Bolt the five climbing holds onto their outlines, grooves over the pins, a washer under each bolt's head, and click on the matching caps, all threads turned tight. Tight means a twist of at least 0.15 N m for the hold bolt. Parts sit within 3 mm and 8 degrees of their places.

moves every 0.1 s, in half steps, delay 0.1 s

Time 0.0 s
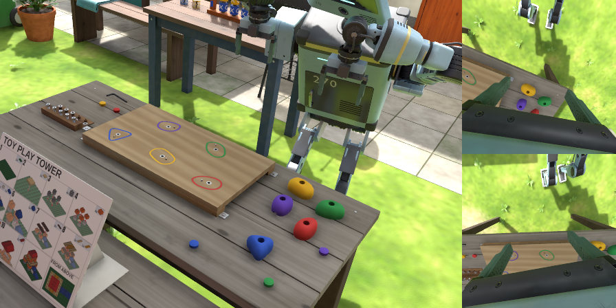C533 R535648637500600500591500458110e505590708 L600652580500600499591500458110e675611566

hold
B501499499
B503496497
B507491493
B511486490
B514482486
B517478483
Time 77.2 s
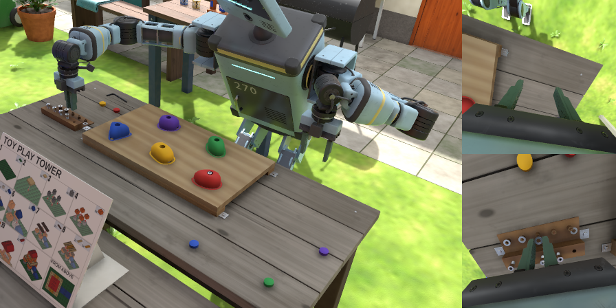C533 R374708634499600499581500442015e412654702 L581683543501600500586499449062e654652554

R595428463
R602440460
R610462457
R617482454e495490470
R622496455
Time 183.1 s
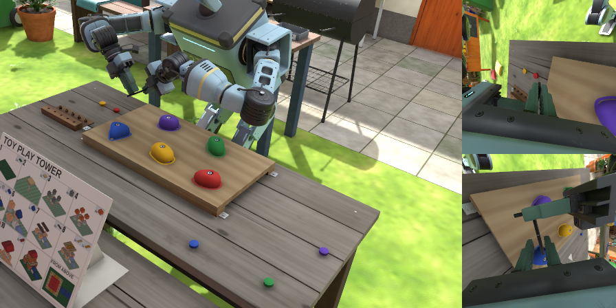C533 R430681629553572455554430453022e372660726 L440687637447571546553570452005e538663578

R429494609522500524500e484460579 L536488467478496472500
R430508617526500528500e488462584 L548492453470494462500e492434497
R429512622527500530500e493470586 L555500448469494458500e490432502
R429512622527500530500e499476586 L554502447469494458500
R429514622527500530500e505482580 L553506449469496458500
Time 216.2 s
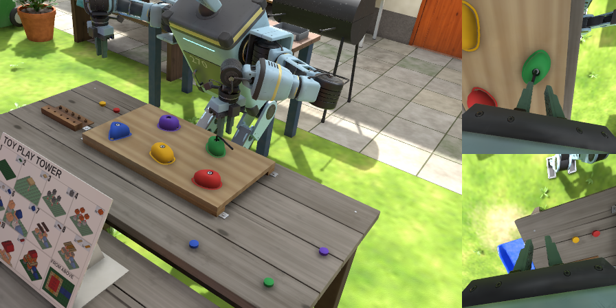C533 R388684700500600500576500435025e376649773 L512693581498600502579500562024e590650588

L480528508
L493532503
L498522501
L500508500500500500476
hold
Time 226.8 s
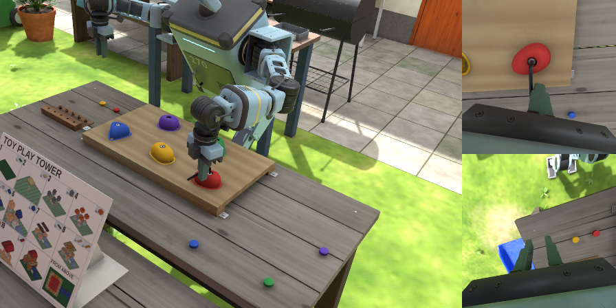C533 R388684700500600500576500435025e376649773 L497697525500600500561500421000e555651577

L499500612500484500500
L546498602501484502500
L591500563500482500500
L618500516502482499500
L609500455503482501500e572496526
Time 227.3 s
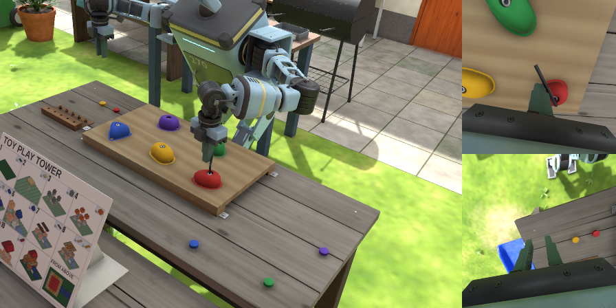C533 R388684700500600499576500435025e376649773 L508698547501600499574499433000e577652582

L578500409502482499500
L518500392500482500500
L466502397500484500500
L423502425499484498500
L391502467499484498500
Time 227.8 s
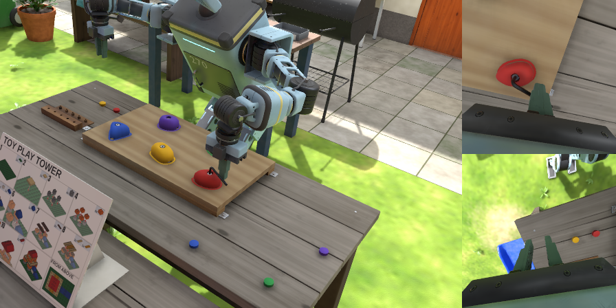C533 R388684700500600500576500435025e376649773 L510698523500600500584500446000e564651578

L383500524497482499500e416494488
L404500578498482501500e478496498
L458498607498482501500e536502503
L521502610500484500500e579506510
L565502590500484500500e604504519
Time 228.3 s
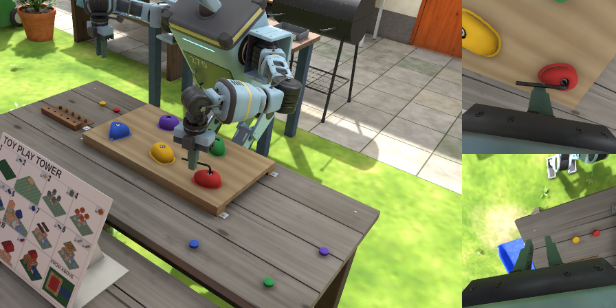C533 R388684700500600499576500435025e376649773 L494698542501600499592499460000e562651578

L602500548503482501500
L617500497503482501500
L599500436502482499500
L559502398502482499500
L498502391500484500500
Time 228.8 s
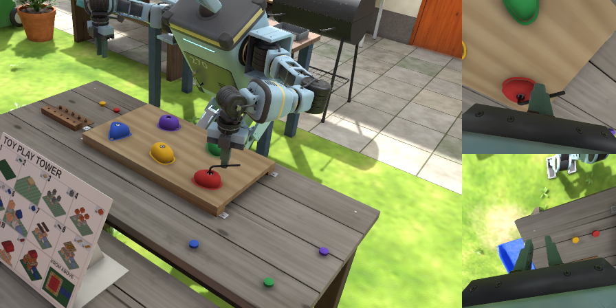C533 R388684700500600499576500435025e376649773 L518698536500600500597500476000e578652582

L451502403499484498500e396490470
L410500441499484498500
L382498484498482501500
L389502545498482501500
L421500595497482499500
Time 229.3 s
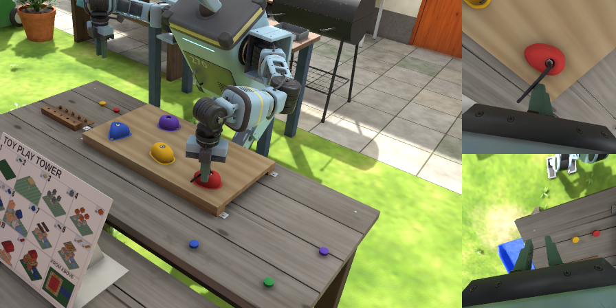C533 R388684700500600500576500435025e376649773 L498698524500600500599500490000e556651577

L484498614499482498500e556500506
L540498609500484500500e594498515
L587500574501484502500
L617500525501482502500
L614504466502480499500
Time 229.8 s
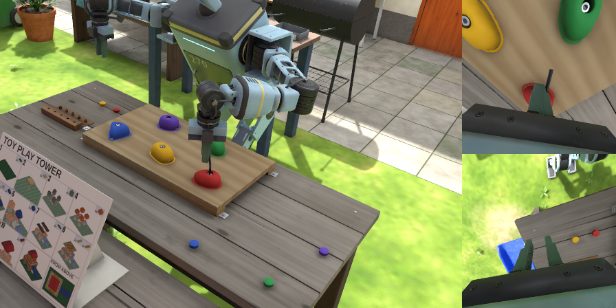C533 R388684700500600499576500435025e376649773 L504698548500600498600500506000e570652580

L582500414502482499500
L536500394502482499500
L492502402500482500500
L468502429500486500500e427492477
L464500456
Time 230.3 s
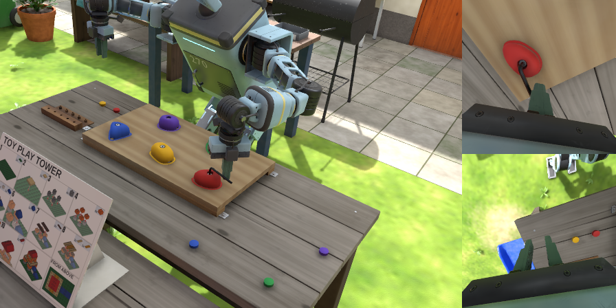C533 R388684700500600500576500435025e376649773 L515699525500600501597500524000e569652579

L474496478
L486498492
hold
hold
hold
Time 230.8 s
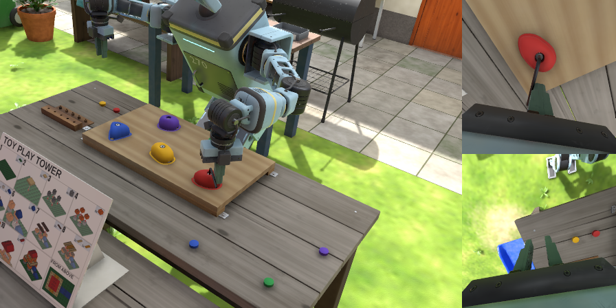C533 R388684700500600499576500435025e376649773 L511698522500600500597500524000e564651578

hold
hold
hold
hold
hold
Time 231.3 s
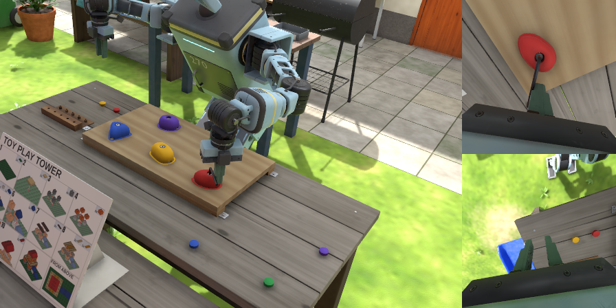C533 R388684700500600499576500435025e376649773 L511698522500600500597500524000e564651578

hold
hold
L504480516500502500524
L506462532500504500500
L489466543503506501500
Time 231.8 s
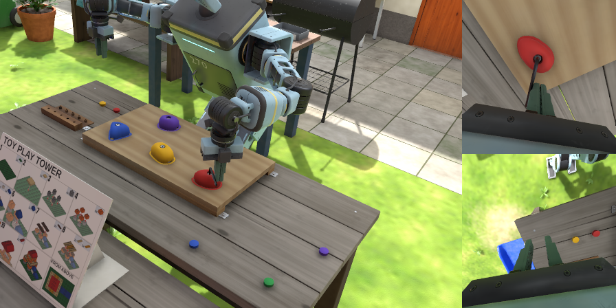C533 R388684700500600500576500435025e376649773 L512694526500600500597500523016e567650579

L469486547507506502500
L462504541509506501500
L469516529509504501500
L483528517
L496532506
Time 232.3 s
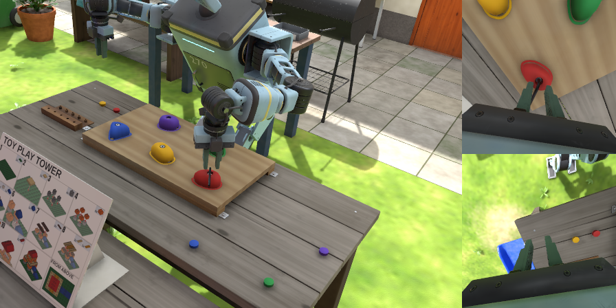C533 R388684700500600499576500435025e376649773 L505695534499600505598500519024e566651579

L500522500
L500508500500500500476
hold
hold
L501500497
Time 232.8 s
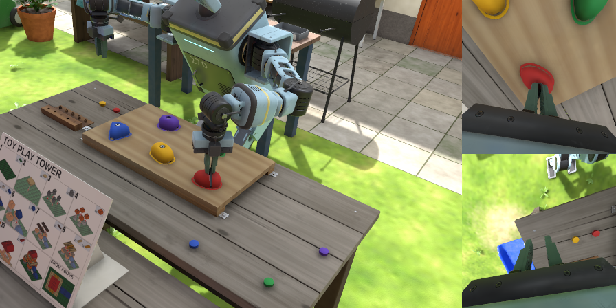C533 R388684700500600499576500435025e376649773 L505699535500600506598499519006e566653579

L501500497498506501500
L499500498494540500500e502492499
L499502498492576501500
L500502500492594501500
L499502498493596503500
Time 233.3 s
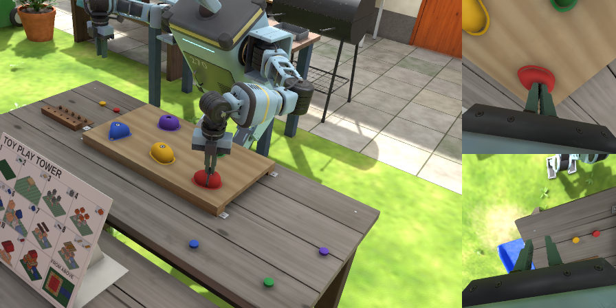C533 R388684700500600499576500435025e376649773 L505699535501600502598500482005e566652579

L499502498496598501500e508496503
L499502498497592499500
L500500500497560499500
L498500501499524498500
hold
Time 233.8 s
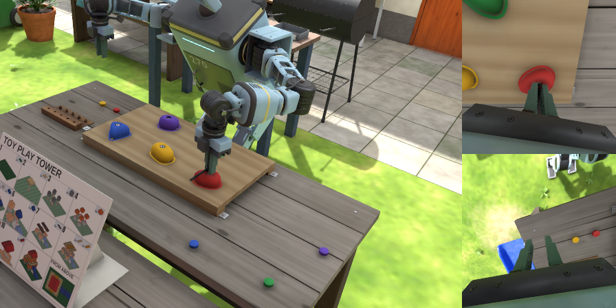C533 R388684700500600499576500435025e376649773 L505699535500600500564500423008e568652579

hold
L498500501500470500500
L498496501500444500500
L498476501500458500500
L493456503498484501500
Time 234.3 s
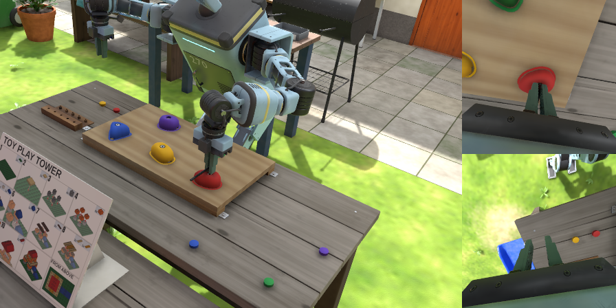C533 R388684700500600499576500435025e376649773 L505698535500600500580500440006e568652579

L465456526
L433470554e467484493
L409486570499502498500e450488492
L399494578e436492491
L400500580502502499500e435498493
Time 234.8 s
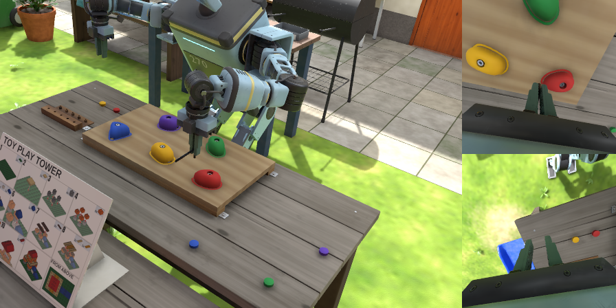C533 R388684700500600499576500435025e376649773 L487690549501600499582499442005e557648577

L405500576e429498495
L418500564501502502500e437496499
L432498552
L454502537
L472502522
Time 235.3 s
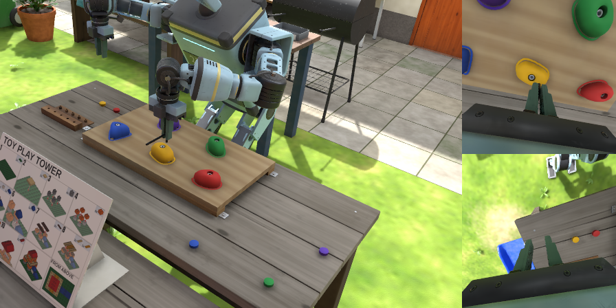C533 R388684700500600499576500435025e376649773 L467690565500600499581499441005e542648577

L488500509
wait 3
L500500500
L500502500
L500518500
L500532500
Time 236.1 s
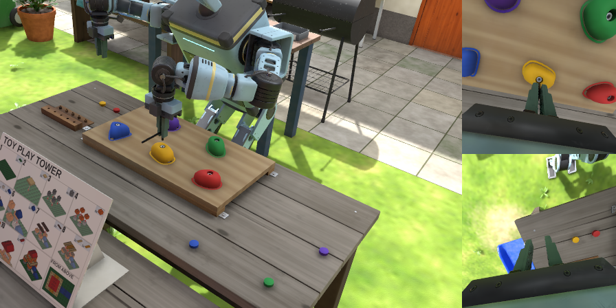C533 R388684700500600499576500435025e376649773 L465690566500600499581500441005e541649577

L500532500
L500522500500508500500
L500512500500540500500
L500504500500574500500
L499504498500590500500e500498500
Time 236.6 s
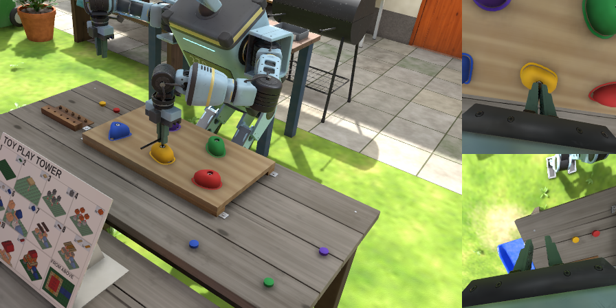C533 R388684700500600499576500435025e376649773 L465696566500600499568499427005e541651577

L498504501500594500500
L498504501500596500500
L498504501500590500500
L498504501500558500500
hold
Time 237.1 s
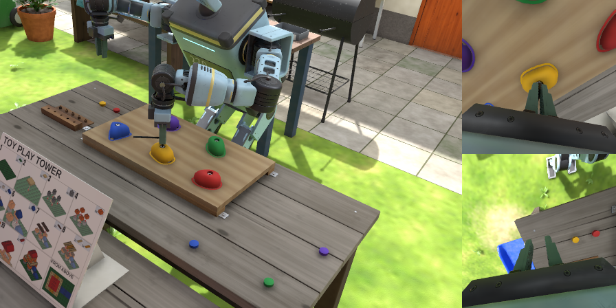C533 R388684700500600499576500435025e376649773 L465696566500600499499499400005e541651577

hold
hold
L498502501501524502500e502494499
L498502501501548502500
L498500501500562500500
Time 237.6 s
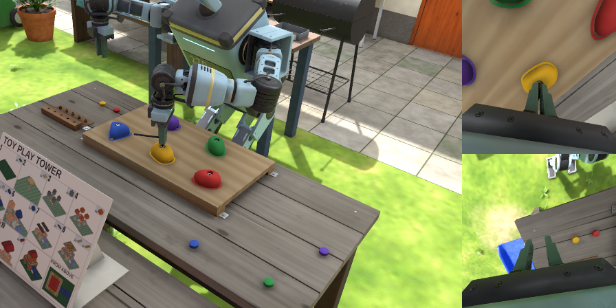C533 R388684700500600499576500435025e376649773 L465696566500600499483499401005e541651577

L498500501500558500500
L498502501500502500500
L498502501501438502500e500498500
L498502501501404502500
L497502499500410500500
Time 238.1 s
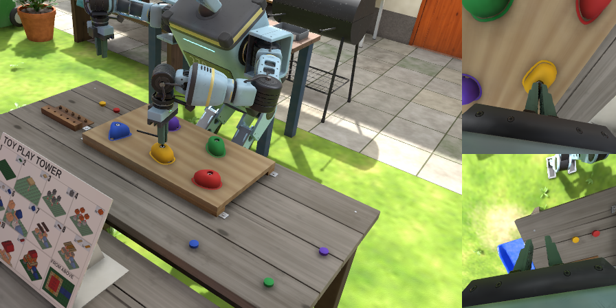C533 R388684700500600499576500435025e376649773 L465696566500600499471499404005e541651577

L500502500500482500500
L498502501500562500500e500500500
L498502501501602502500
L500502500500594500500
L498500501500522500500e500496500
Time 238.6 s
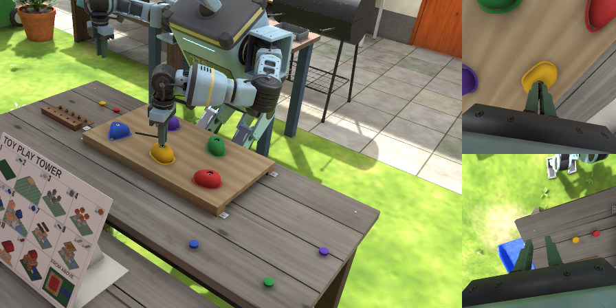C533 R388684700500600499576500435025e376649773 L465696566500600499458500409005e541652577

L498500501500444500500
L498500501501408502500
L498500501501416502500
L498500501500482500500e500496500
L498502501500544500500
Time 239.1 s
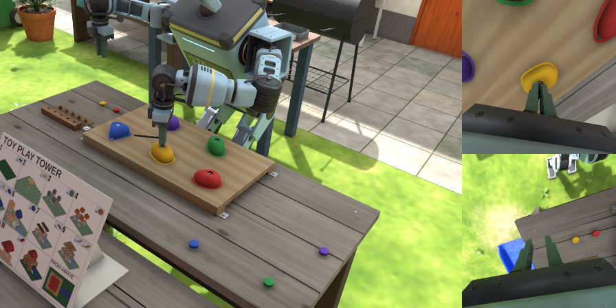C533 R388684700500600499576500435025e376649773 L465696566500600499501499400005e541651577

L500502500500534500500
L500502500501496502500
L498502501501496502500
L498500501500516500500
L498500501500518500500
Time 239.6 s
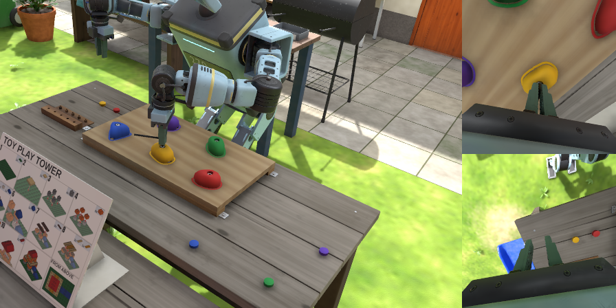C533 R388684700500600499576500435025e376649773 L465697566500600499483499401005e541652577

hold
hold
L498502501
L498504501
hold
L498504501500500500510
